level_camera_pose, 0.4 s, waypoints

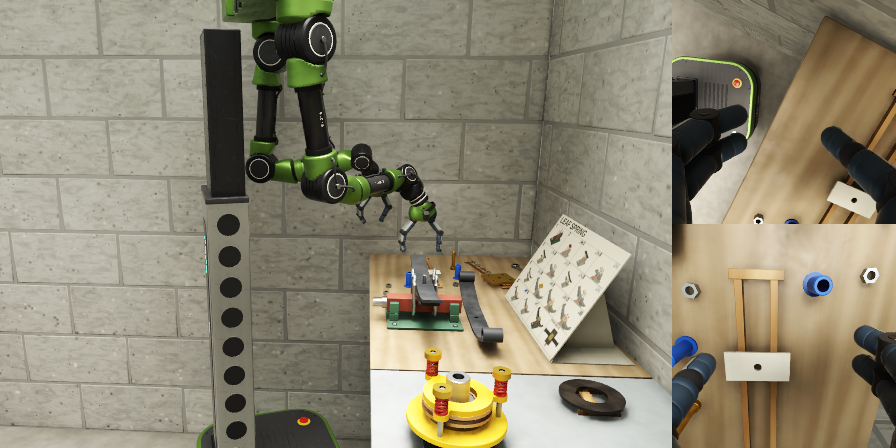R 281 476 1706, -2 100 -8, -100 -3 -9, 101, tips 0 -60 146, 12 58 147, -12 58 147. L 132 419 1882, -10 98 17, 95 5 30, 54, tips 0 36 145, 12 -35 147, -12 -35 147. Base. Camera 1435, 0 23 97, 100 -1 0
R570619676498600492400497491101t500500500i500500500m500500500 L533605720490598517595505530054t500500500i500500500m500500500 B500500500

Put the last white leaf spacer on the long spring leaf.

R579627692499600500400499503101 Lt500501500
